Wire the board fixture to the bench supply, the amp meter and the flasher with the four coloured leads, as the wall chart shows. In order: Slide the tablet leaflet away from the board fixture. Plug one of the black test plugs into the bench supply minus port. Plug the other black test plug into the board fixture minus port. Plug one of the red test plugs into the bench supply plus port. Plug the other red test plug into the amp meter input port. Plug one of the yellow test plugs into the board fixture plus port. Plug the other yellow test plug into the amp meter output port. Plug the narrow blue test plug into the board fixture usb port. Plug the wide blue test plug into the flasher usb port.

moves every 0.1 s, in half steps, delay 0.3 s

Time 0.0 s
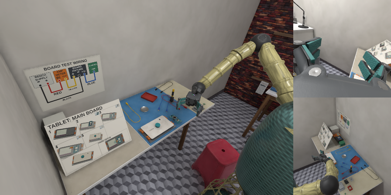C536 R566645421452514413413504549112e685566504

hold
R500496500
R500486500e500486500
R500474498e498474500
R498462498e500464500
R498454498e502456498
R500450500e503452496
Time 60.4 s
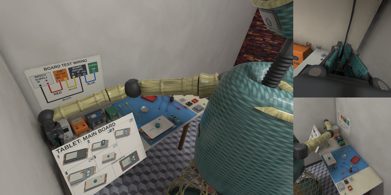C536 R375702395495600506423500436011e485625440

R502504502512498513500
R502504500512498513500
hold
R499500506
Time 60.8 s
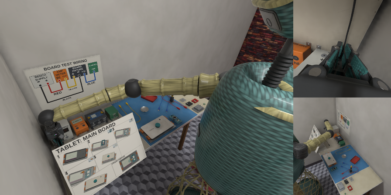C536 R375702395495600507423500436011e486625441

R494500509
R491500513
R489500514
R489500516
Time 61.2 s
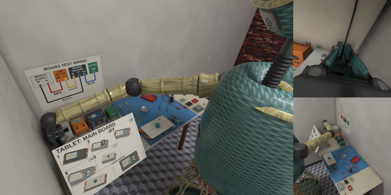C536 R375703395488599512424499435011e486624443

R489500516
R489500514
R489500514504500503500
hold
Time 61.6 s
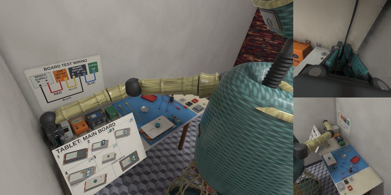C536 R374703396489599512424500435011e486624442

hold
R496500507
R502500500
R504500501
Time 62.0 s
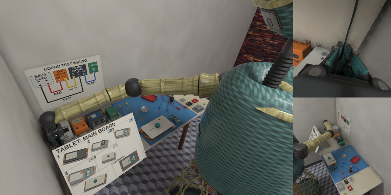C536 R374703396490599512424500435011e486624442

hold
R502500498
hold
R502500498502500500518
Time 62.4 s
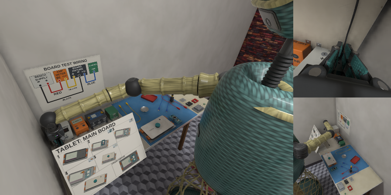C536 R374703396488599513424499435011e486624443

R502498498500500500500
hold
hold
hold
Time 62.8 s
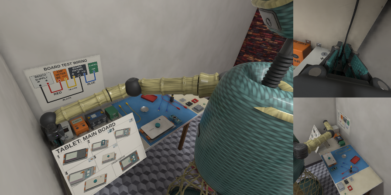C536 R374703396488598513424500435012e486624443

R502494498
R505484497
R509470496500502502500
R515460497496506507500
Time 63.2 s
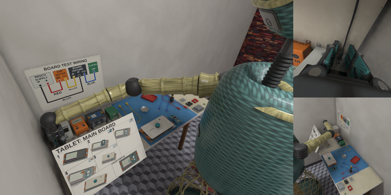C536 R374703396488598513424500435029e486624443

R527456499493512517500
R540456504487518526500e539502598
R551466510481524535500e560516618
R560476516475530542500e575526625
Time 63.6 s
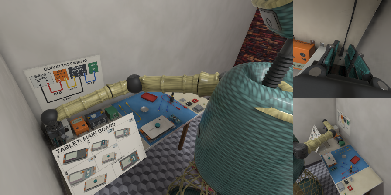C536 R377696395484598512422495437029e487621448

R569482520471536541500e584534619
R578484526469540534500e587540605
R588488530469544522500e584540588
R594494531469548512500e579542571
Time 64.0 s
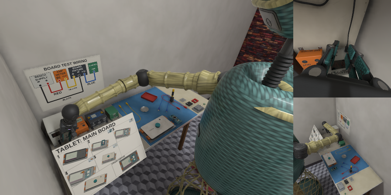C536 R389689398459591504417464457029e499624472

R599502534469552504500e578542561
R601508535468554498500e575538554
R599514534471554492500e567536542
R596520532475552485500e557530532
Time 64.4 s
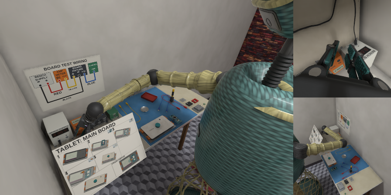C536 R409686404445584501416445497029e517632492

R588524528479548473500e537520520
R580526526485546462500e519514508
R573526525491542451500e501510496
R565526519494538448500e490508488
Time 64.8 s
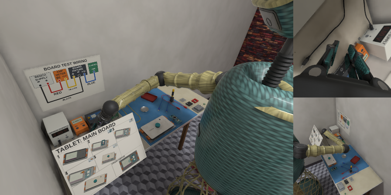C536 R430689412453588503420456541029e532640502

R554528515496532450500e487510485
R544532513499526457500e487512483
R531534510500518469500e491514486
R518532504500510480500e494514489
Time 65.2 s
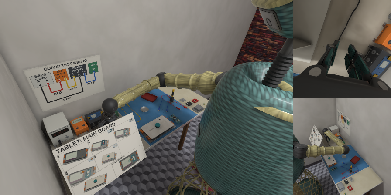C536 R446695417486599506427486567029e534642503

R508524500500506490500
R502516498
R500508500
hold
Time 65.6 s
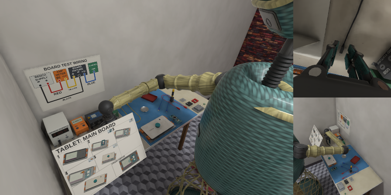C536 R452702419507600505434500575029e533645500

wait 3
R498502500
R496506499
R494508499
R494508499
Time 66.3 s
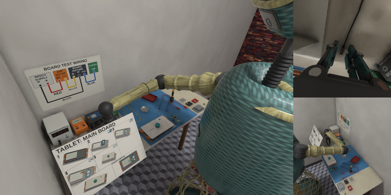C536 R452703419507600506435500576029e533646500

R496510497
R500510498
R500510498
R500510500
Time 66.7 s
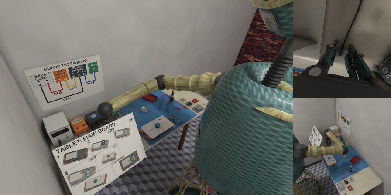C536 R450705419507600506435501576029e532646499

R500510500
R500510500
R500510498
R500510498
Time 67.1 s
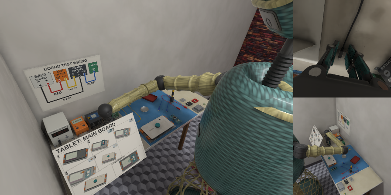C536 R450707419507600506435501576029e532647499

R500500500
R500500498
hold
hold
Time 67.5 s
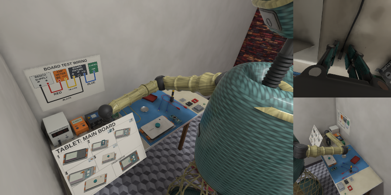C536 R450709419507600506435500576029e533647499

hold
R500500500
R500500500500500500471
hold
R500500498
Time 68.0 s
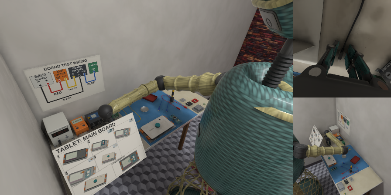C536 R450709418507600506435500576029e533647499

hold
hold
hold
hold
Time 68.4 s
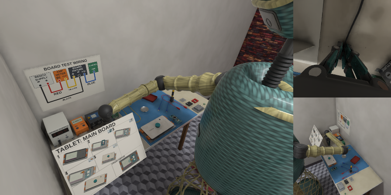C536 R450709418507600506435500576011e533647499

hold
R500492500
R500482500500498500500
R498472502500492500500
R495464503498484500500
R491460504498470500500e494478507
R488462510498456500500e493476507
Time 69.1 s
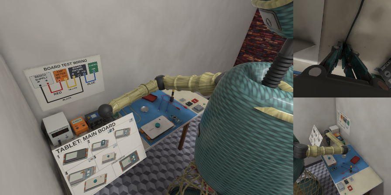C536 R450708418507600506434500576011e532646499

R484470511498444502500e494472509
R483478513498438502500e494472509
R483484513500436502500e494472509
R483488513500434502500e494476507
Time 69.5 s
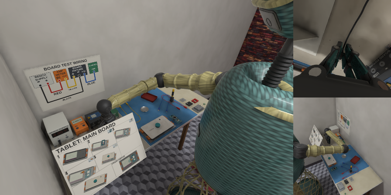C536 R449699420506600506419501559011e531641501

R479494512500434502500e498480508
R481502513500434500500e499484506
R481508513502434502500e499484506
R481512514502436502500e501486506
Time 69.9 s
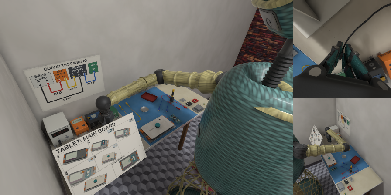C536 R445695423501600506401500513011e530635503

R482518517502440500500e501490504
R480520518502448500500e500494502
R477522522502460502500
R474520525502474502500
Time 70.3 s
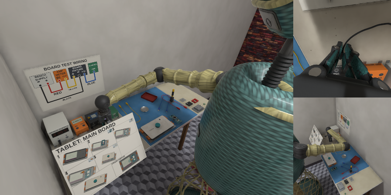C536 R440697426497600507407500464011e529632504

R477512524502486500500
R482508521
R487504514
R494500509
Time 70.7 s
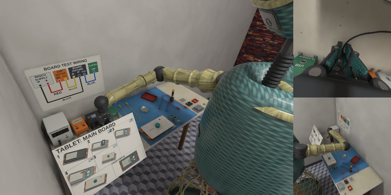C536 R435701431495600507423500437011e529631504

hold
R500500500
hold
hold
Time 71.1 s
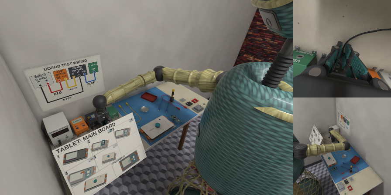C536 R432702434495600507424501435011e529630504

hold
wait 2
R498498500
R495500503
R493500507
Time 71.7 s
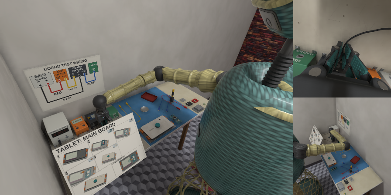C536 R432703434495600507424501435011e529630504

R491500506
R491500506
R493500507
R493498507
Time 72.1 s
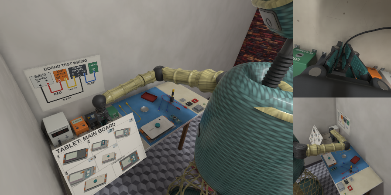C536 R431703436495600507424501435011e529630504

R493498507e504506501
R493500507
R494502507
R492500509
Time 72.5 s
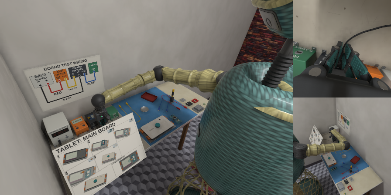C536 R429703437495600507424501435011e528629504

R492500511
R489500512
R489500512
R489500514
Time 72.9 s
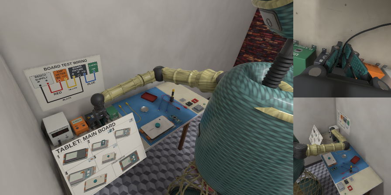C536 R428703439495600507424501435011e528630503

R487502516
R487500514502500502500
hold
hold
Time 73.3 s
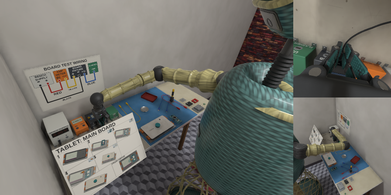C536 R427702440495600506424501435011e528630503

R497502505
R502502498
R503500496
R503500496
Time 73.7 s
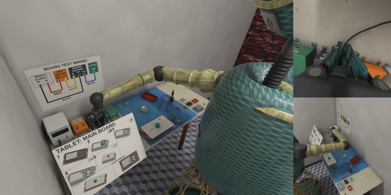C536 R427702440496600506424501435011e528630503

hold
hold
R503500496500500500518
hold
hold
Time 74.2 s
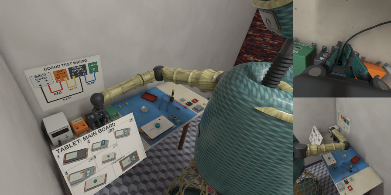C536 R427703440494600507424500435011e528629503

hold
R500496498
R502488498
R507476497
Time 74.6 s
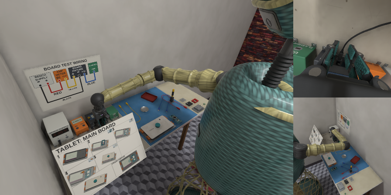C536 R427703440494600507424500435029e528629503

R511464496500504502500e510492510
R522452504498510508500e526490524
R537448518497518516500e551484543
R552450535497530524500e576484558
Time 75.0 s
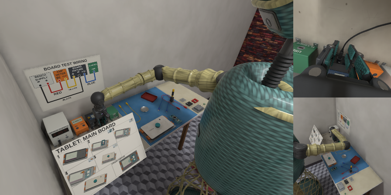C536 R428699439494600507424500435029e528628504

R565456554496540530500e603486568
R571462563495544534500e617490567
R574466568495546536500e624486562
R574466570493548533500e625482556
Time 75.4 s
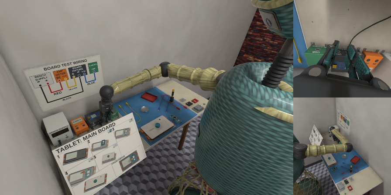C536 R435689443483598507416490447029e539625513

R574466570492548531500e618478544
R574466570492546527500e615476537
R574466570491546523500
R576466570488546518500
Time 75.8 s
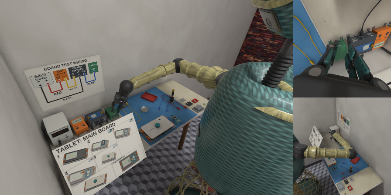C536 R453680460459590514409462484029e566622527

R576468570487546512500
R576468568486546507500
R579470565484546507500
R583472562483548505500
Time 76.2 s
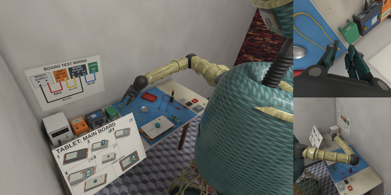C536 R470673476452584524417447519029e590615534

R589478557483548503500
R592484547483546503500
R598490540483546503500
R601494535483548503500
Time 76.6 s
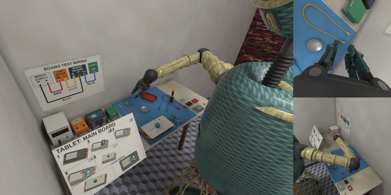C536 R486667489456585529431447549029e611603537

R604498531485548503500
R604500531485548503500e593436476
R603500533485548503500
R602504533484548501500
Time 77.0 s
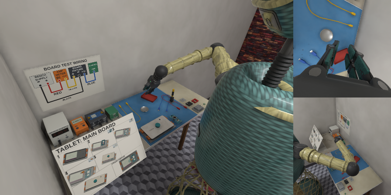C536 R510664499465588533459454579029e633592535

R600510530482550500500
R597520524480550498500e569452463
R595534515476550495500e556458466
R591548506473550492500e542470472
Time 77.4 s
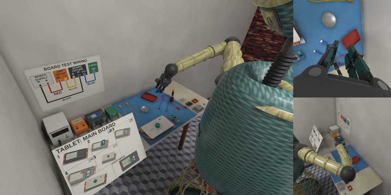C536 R533665507475591533493464593029e653578528

R584560499471550490500e528480481
R579572493470550488500e512490490
R573578494470550488500
R566578495472546488500
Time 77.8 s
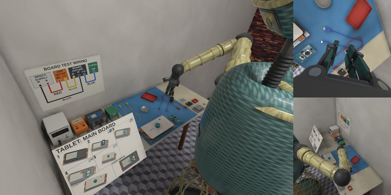C536 R554674509489597522529482594029e667569520

R556574495476540489500
R542564496482530490500
R527552497489520494500e482506511
R515536497495510497500
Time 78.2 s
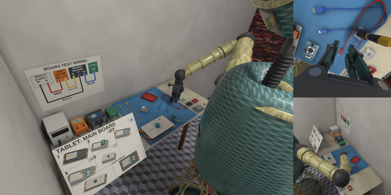C536 R570691508502600502560497580029e669568519

R505522497
R500510498
hold
hold
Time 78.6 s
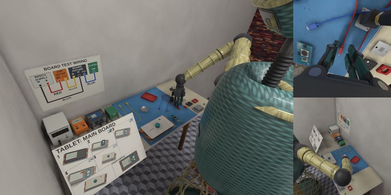C536 R575702508506600494570501571029e666570521

hold
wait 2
R498502500
R496506499
R496510499
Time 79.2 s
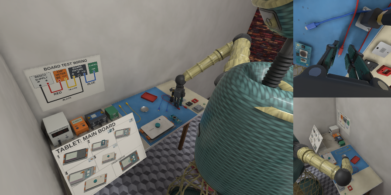C536 R575703508506600494570500571029e665571521

R498510500
R498510500
R498510498
R500510498
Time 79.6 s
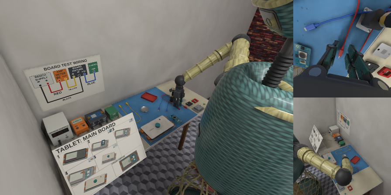C536 R574704508506600494570500572029e664572522

R500510500
R500510500
R500510498
R500510498
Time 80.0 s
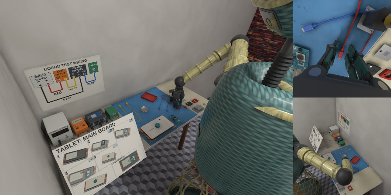C536 R574707508506600494570500572029e663573523

R500510500
R500498500
hold
hold
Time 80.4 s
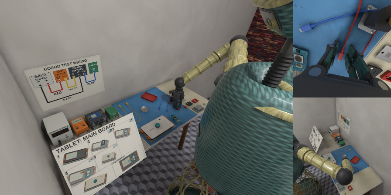C536 R574709508505600494570500571029e662574523

hold
hold
hold
R498500498500502500471
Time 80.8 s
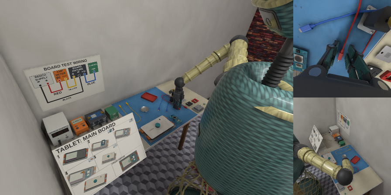C536 R574708509506600494570500572029e662574523

hold
hold
hold
hold
